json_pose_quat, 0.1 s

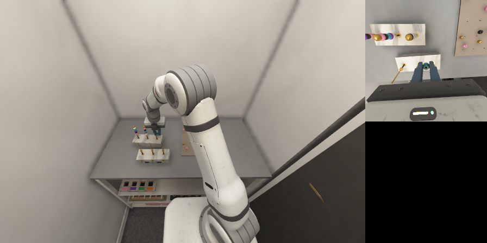R 511 290 1039, 1 0 -100, 0 -100 0, 15. Base. Camera 6 148 1617, 72 -2 -69, -3 -100 0
{"arm": {"position": [0.511, 0.290, 1.039], "rotation": [0.000, 1.000, 0.000, 0.005], "gripper": 0.015}, "base": [0.000, 0.000, 0.000]}

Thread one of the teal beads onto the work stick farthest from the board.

{"arm": {"position": [0.487, 0.336, 1.056], "rotation": [-0.002, 1.000, 0.000, 0.004], "gripper": 0.014}}
